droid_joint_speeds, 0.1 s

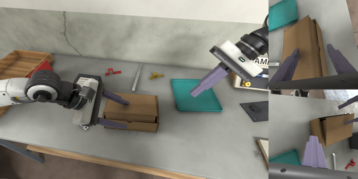R joints 69 49 -56 91 110 -95 -120, 451 -176 1015, -19 54 -82, 35 82 46, 0. L joints 69 60 -84 129 -102 44 -28, 392 63 939, 20 -64 -74, -96 -1 -26, 74. Torso joints 386. Base. Head 4 48. Camera 148 6 1353, 66 5 -75, 8 -100 0

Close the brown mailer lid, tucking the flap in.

[0.42, -0.44, -0.34, -0.04, -0.39, -0.22, 0.09, 1.00, -0.02, -0.06, -0.02, -0.10, 0.15, 0.05, -0.05, 0.42, -0.008, 0.000, 0.000, 0.00, 0.00, 0.00]
